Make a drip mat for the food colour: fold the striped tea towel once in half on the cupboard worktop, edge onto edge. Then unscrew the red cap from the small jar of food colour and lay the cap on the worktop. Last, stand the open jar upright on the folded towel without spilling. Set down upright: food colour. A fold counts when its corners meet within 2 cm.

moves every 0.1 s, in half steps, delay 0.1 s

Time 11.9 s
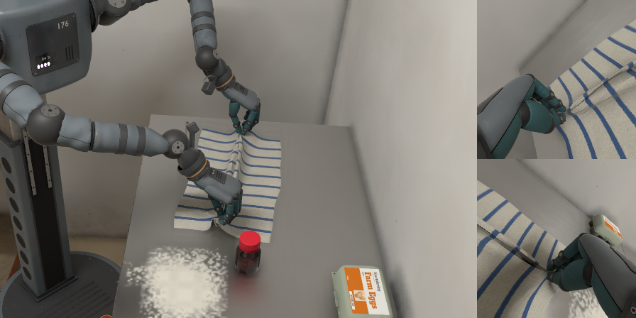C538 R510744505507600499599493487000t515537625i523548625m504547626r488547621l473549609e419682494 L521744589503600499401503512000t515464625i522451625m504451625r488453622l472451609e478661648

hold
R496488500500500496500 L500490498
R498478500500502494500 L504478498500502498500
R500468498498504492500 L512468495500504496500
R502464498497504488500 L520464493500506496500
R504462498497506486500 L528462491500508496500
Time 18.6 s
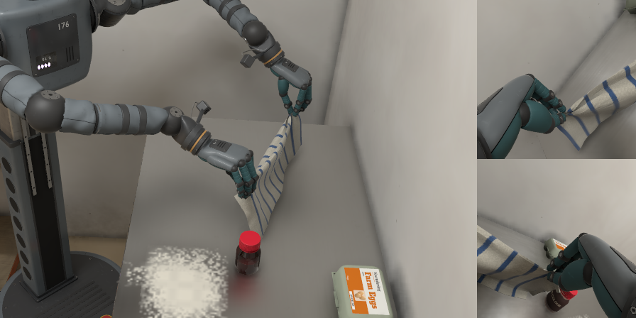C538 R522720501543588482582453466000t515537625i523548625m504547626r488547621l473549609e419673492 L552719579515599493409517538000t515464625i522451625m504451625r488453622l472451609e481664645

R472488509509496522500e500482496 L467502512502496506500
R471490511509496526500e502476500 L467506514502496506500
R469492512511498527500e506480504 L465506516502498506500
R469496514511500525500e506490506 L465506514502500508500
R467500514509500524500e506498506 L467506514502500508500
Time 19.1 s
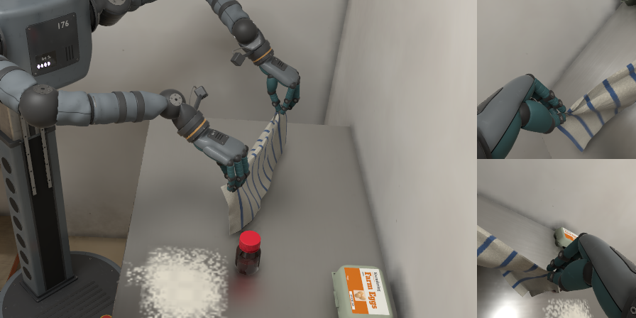C538 R514718504523597491591475465000t515537625i523548625m504547626r488547621l473549609e418668490 L544721583511599496407512536000t515464625i522451625m504451625r488453622l472451609e478659648

R469502514509500522500e502494504 L469506512502500508500
R474502509507500518500 L476504509502502506500
R482500505505500512500 L484502505
R490500502i497491496 L490500502
hold
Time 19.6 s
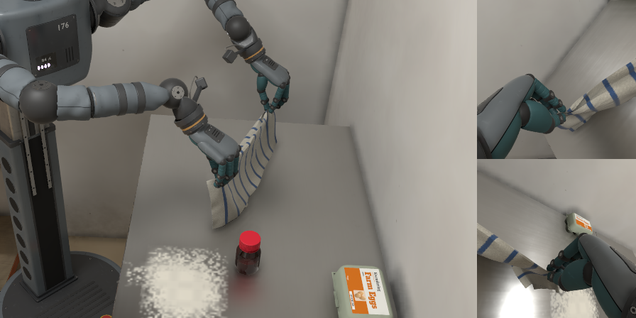C538 R507719507505600498593494464000t515537625i523548625m504547626r488547621l473549609e419666490 L537722585505600498407506536000t515464625i522451625m504451625r488453622l472451609e475657650

R496500500
hold
Rt502517494
hold
hold
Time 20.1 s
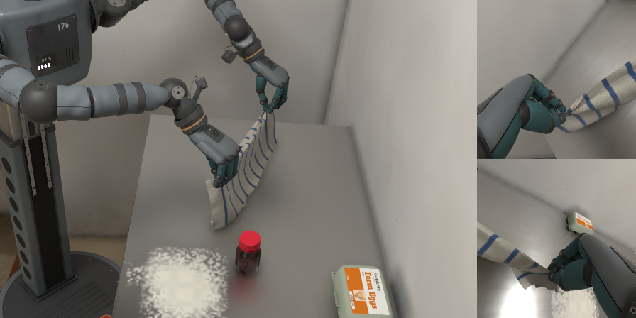C538 R507719507505600498593495464000t514538625i521550625m504547626r488547621l473549609e419666490 L537722586505600498407505536000t515464625i522451625m504451625r488453622l472451609e475657650

hold
R494492500498500496500 L496500500
R492486502498500494500 L492500500502498500500
R490480502496500490500 L490502500
R488476503495500486500 L490502500
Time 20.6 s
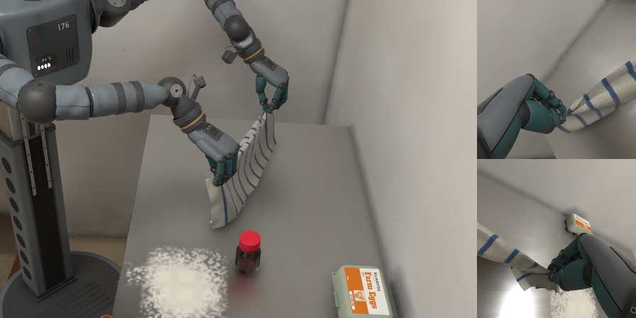C538 R507718508507600497593493464000t514538625i521550625m504547626r488547621l473549609e418666489 L537723586505600498407505536000t515464625i522451625m504451625r488453622l472451609e475657650

R488480503495500488500 L490504500
R490486502498500492500 L492502500
R494492500498500496500
hold
hold
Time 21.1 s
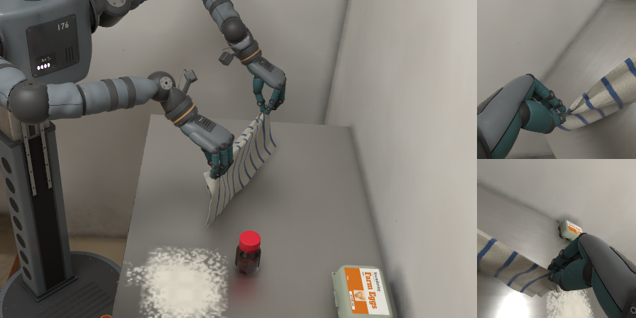C538 R505713508516599494592483465000t514538625i521550625m504547626r488547621l473549609e415664486 L535723586505600499407505536000t515464625i522451625m504451625r488453622l472451609e475656650

hold
hold
hold
L496498500
hold
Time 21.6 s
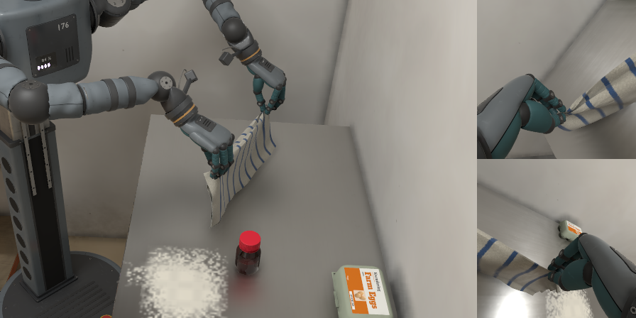C538 R505713508515599494592483465000t514538625i521550625m504547626r488547621l473549609e415664486 L535723586505600499407505536000t515464625i522451625m504451625r488453622l472451609e475656650

hold
hold
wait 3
R490500504 L488504503
R482504507 L480512505500498502500
R478506507500498500500 L476518509
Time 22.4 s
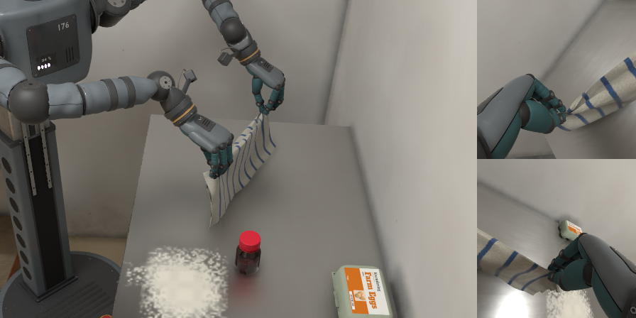C538 R505713509516599494592483465000t514538625i521550625m504547626r488547621l473549609e415664486 L534724586505600499407505536000t515464625i522451625m504451625r488453622l472451609e475656650

R476510509 L474520509502500502500
R476514509 L472522509502500504500
R476518507502500504500 L474522509502498504500
R478520507 L478520507502498504500
R482516507502500504500 L482514507502500504500
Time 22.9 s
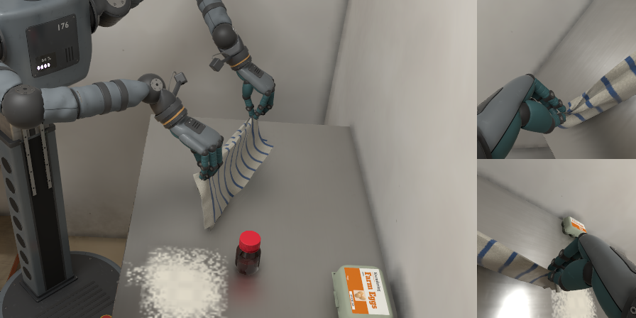C538 R499717511514599495593485466000t514538625i521550625m504547626r488547621l473549609e413665484 L528730588502600500406501534000t515464625i522451625m504451625r488453622l472451609e473655651

R490508502 L488508505
R494502500
hold
hold
hold
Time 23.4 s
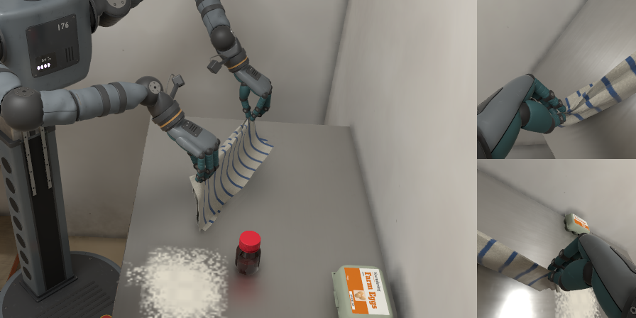C538 R498719511513599495593487465000t514538625i521550625m504547626r488547621l473549609e412666484 L526732589500600501406500534000t515464625i522451625m504451625r488453622l472451609e473654651

hold
R498498500
hold
R498498500
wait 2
R496506500500496502500 L486500505500496500500
R494514502500492504500 L474502509500492500500
R492522502502490504500 L467506512500492500500
R490524502502490504500 L465510514500492500500
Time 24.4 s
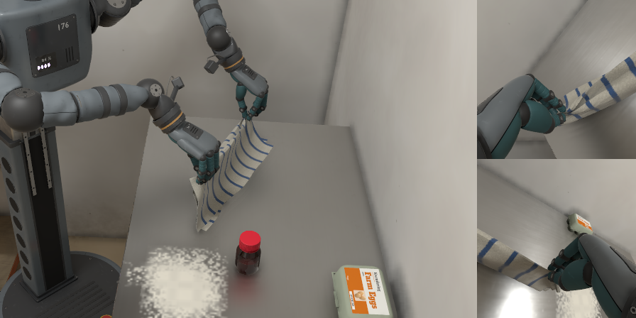C538 R497721512511599496594488469000t514538625i521550625m504547626r488547621l473549609e412667484 L523732590500600501405500531000t515464625i522451625m504451625r488453622l472451609e472654651

R488524503502494504500 L469514512500492500500
R488520505502496504500 L474514509
R490510502 L484508505500498500500
R494502502
hold
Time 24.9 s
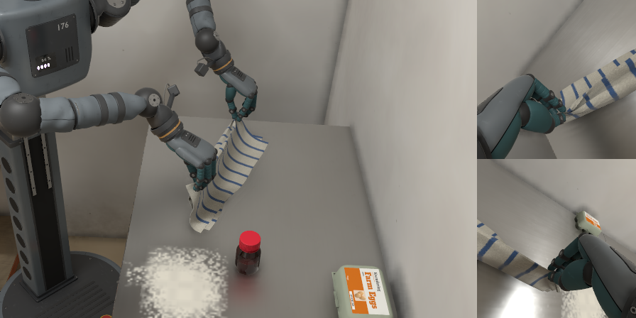C538 R496726512508600498596492474000t514538625i521550625m504547626r488547621l473549609e411669483 L518735593500600501404500526000t515464625i522451625m504451625r488453622l472451609e471652652

L498498500
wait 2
L498496500498500494500
L498494500497502488500
R498498500500502502500 L498490500495502482500
R498500498500504502500 L500488500493502476500
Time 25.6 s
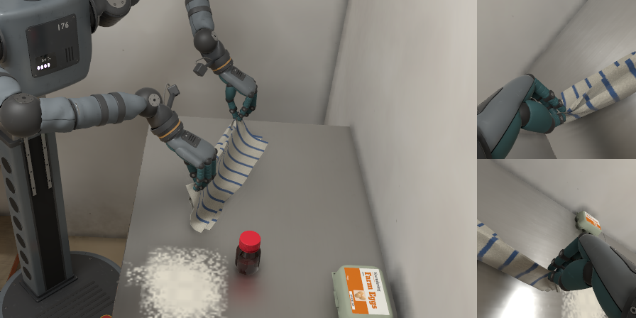C538 R496726513508600498596492473000t514538625i521550625m504547626r488547621l473549609e411669483 L518735593504600500404504527000t515464625i522451625m504451625r488453622l472451609e470652653

R496498500500504502500 L502488500491504470500
R496498500500504502500 L504486500490504468500
R498498500500504502500 L502486498488504467500
R498500498500504502500 L504488498488504465500
R498500498502504502500 L504488498488504467500
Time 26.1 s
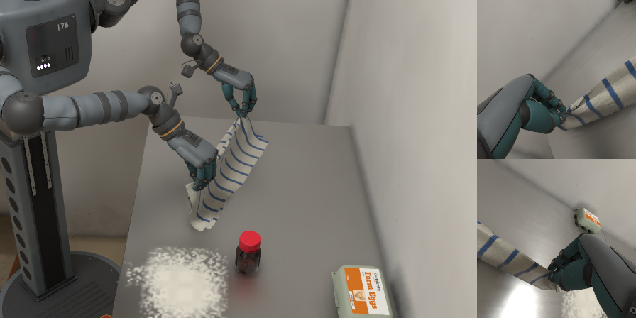C538 R496726513505600498595494470000t514538625i521550625m504547626r488547621l473549609e413669484 L520732592530595491409532528000t515464625i522451625m504451625r488453622l472451609e467653655

R498498500502504504500 L504488498488504467500
R496498500500504504500 L504490498488504465500
R496498500500504502500 L504492498488506467500
R498500500502504502500 L504494498488506467500
R498500500502504502500 L506494496488504467500
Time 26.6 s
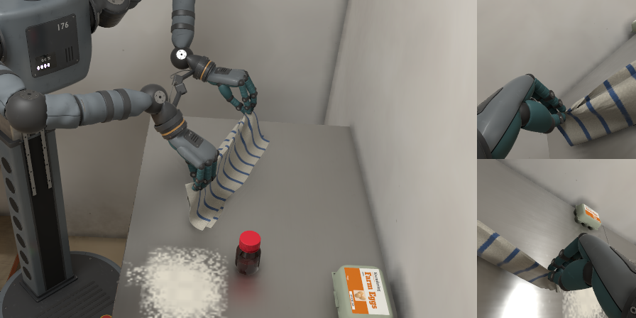C538 R496726512502600499594497466000t514538625i521550625m504547626r488547621l473549609e414668485 L523728592558579479425561526000t515463625i522450625m504451625r488453622l472451609e470658654

R496500498500504504500 L504494496491504470500
R496498498500504502500 L502494498491504476500
L502496500493502482500
R496498500500502502500 L500496500495500488500
L498498500498500494500
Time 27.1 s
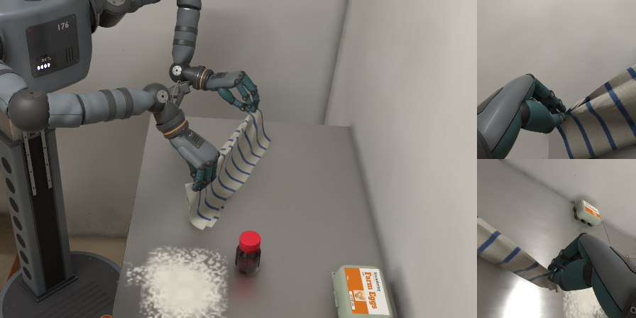C538 R496727512500600500593500463000t514538625i521550625m504547626r488547621l473549609e414668486 L526727591574560470444580522000t515463625i522450625m504451625r488453622l472451609e476665649

R498498500500500500500
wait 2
R496500500
R496498500 L498498498500500498500
R500490500 L502494498500500496500
R504480498 L506492496498500494500
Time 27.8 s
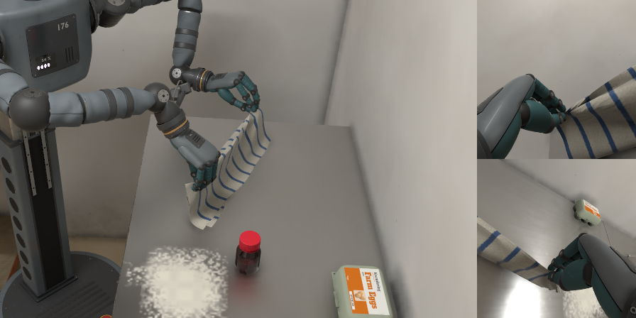C538 R496726512500600500593500463000t514538625i521550625m504547626r488547621l473549609e415668486 L526726590576557470446582521000t515463625i522450625m504451625r488453622l472451609e477666649

R508474496 L508488496498500492500
R508472496 L510488494498502490500
R510470494500502500500 L510488494496502490500
R510470494 L508488494496500492500
R506476496 L508488494498500492500
